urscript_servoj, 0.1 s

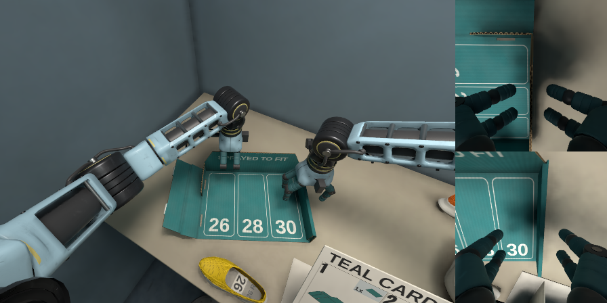R joints 98 38 -122 105 -91 62 -32, 443 -153 94, 0 0 -100, 13 -99 0, 80, tips 18 -48 131, 19 48 131, -19 48 131, -19 -49 133. L joints 52 10 -54 69 -135 97 50, 533 64 78, 0 0 -100, 99 12 0, 36, tips 19 26 110, 19 -26 110, -19 -26 110, -19 25 110. Torso joints 810. Base. Head 9 52. Camera 128 10 643, 61 9 -79, 15 -99 0
servoj([1.7148, 0.6604, -2.1287, 1.8304, -1.5837, 1.0880, -0.5566]) # right
rq_move(72) # right
set_thumb([0.018, -0.048, 0.131]) # right
set_index([0.019, 0.048, 0.131]) # right
set_middle([-0.019, 0.048, 0.131]) # right
set_ring([-0.019, -0.049, 0.133]) # right
servoj([0.9057, 0.1703, -0.9497, 1.1956, -2.3593, 1.6924, 0.8775]) # left
rq_move(174) # left
set_thumb([0.019, 0.026, 0.110]) # left
set_index([0.019, -0.026, 0.110]) # left
set_middle([-0.019, -0.026, 0.110]) # left
set_ring([-0.019, 0.025, 0.110]) # left
set_torso([0.810])
set_base([0.000, 0.000, 0.0000])
set_head([0.1519, 0.9089])

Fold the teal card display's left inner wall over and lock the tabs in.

servoj([1.6403, 0.4654, -2.0945, 1.7628, -1.6084, 1.0759, -0.4079]) # right
rq_move(71) # right
set_ring([-0.019, -0.048, 0.131]) # right
servoj([0.9412, 0.1807, -0.9303, 1.2455, -2.3323, 1.7631, 0.9021]) # left
rq_move(171) # left
set_thumb([0.019, 0.026, 0.111]) # left
set_index([0.019, -0.026, 0.111]) # left
set_middle([-0.019, -0.027, 0.111]) # left
set_ring([-0.019, 0.027, 0.110]) # left
set_base([0.000, 0.000, -0.0003])
